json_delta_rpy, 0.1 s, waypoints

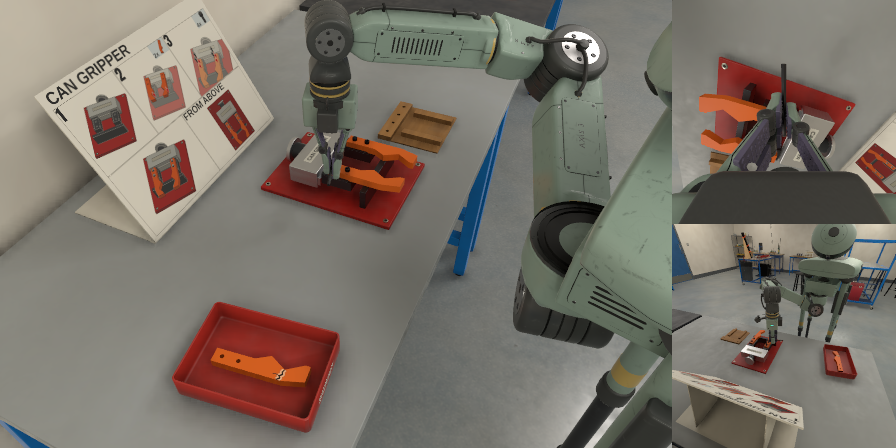R 666 -77 101, 0 0 -100, 85 52 0, 3. Base. Camera 185 507 712, 45 -55 -71, -79 -62 -2

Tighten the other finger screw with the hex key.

{"arm": {"position": {"x": 9.9, "y": 2.7, "z": -1.9}, "rotation": {"roll": -0.1, "pitch": 0.0, "yaw": -13.6}, "grip": 0.00}, "base": {"forward": -0.3, "left": 0.0, "turn_left": 0.0}}
